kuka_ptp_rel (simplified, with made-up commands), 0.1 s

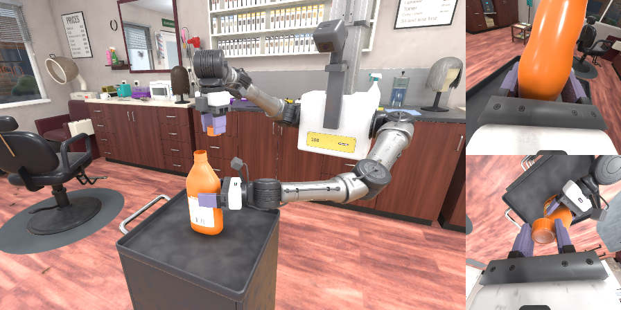R joints 122 18 -115 49 -59 100 -142, 651 -203 1102, 0 0 -100, 20 98 0, 39. L joints 74 -3 -69 47 135 -14 109, 734 -179 935, 51 -86 -1, -86 -51 0, 67. Torso joints 243. Base. Camera 1153 223 1272, -76 -54 -36, -57 82 -3

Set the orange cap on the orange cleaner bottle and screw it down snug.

R: GRIP(32.8)
L: PTP_REL {A1 1.22, A2 1.73, A3 -4.04, A4 4.46, A5 0.15, A6 4.01, A7 3.48}
L: GRIP(61.7)
